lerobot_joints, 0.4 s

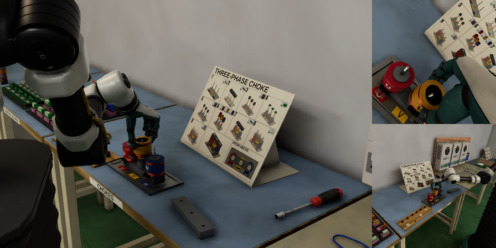R joints 32 3 64 -25 -70 47, 597 -328 109, 0 -1 -100, 71 -71 1, 47, tips 15 15 124, 24 77 125, 6 78 125, -10 42 56, -22 42 51. Torso joints 447. Base. Camera -737 -308 663, 93 -10 -35, -12 -99 -1
{"j1.pos": 32.0, "j2.pos": 2.7, "j3.pos": 64.2, "j4.pos": -24.7, "j5.pos": -69.6, "j6.pos": 47.1, "grip.pos": 49, "thumb_x.pos": 15.1, "thumb_y.pos": 15.1, "thumb_z.pos": 124.3, "index_x.pos": 24.1, "index_y.pos": 76.7, "index_z.pos": 125.4, "middle_x.pos": 6.2, "middle_y.pos": 77.6, "middle_z.pos": 125.0, "ring_x.pos": -10.4, "ring_y.pos": 42.4, "ring_z.pos": 55.8, "little_x.pos": -22.0, "little_y.pos": 42.0, "little_z.pos": 50.6, "t1.pos": 446.5, "forward.pos": 0.0, "left.pos": 0.0, "turn_left.pos": 0.0}

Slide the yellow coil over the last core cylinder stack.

{"j1.pos": 31.8, "j2.pos": 2.7, "j3.pos": 60.1, "j4.pos": -25.5, "j5.pos": -65.7, "j6.pos": 49.1, "grip.pos": 33, "thumb_x.pos": 16.4, "thumb_y.pos": 39.2, "thumb_z.pos": 119.2, "index_x.pos": 22.5, "index_y.pos": 64.8, "index_z.pos": 123.5, "middle_x.pos": 6.2, "middle_y.pos": 66.4, "middle_z.pos": 122.2, "ring_x.pos": -10.6, "ring_y.pos": 42.7, "ring_z.pos": 55.6, "little_x.pos": -21.6, "little_y.pos": 42.0, "little_z.pos": 50.5, "t1.pos": 446.6, "forward.pos": 0.2, "left.pos": 0.0, "turn_left.pos": 0.0}
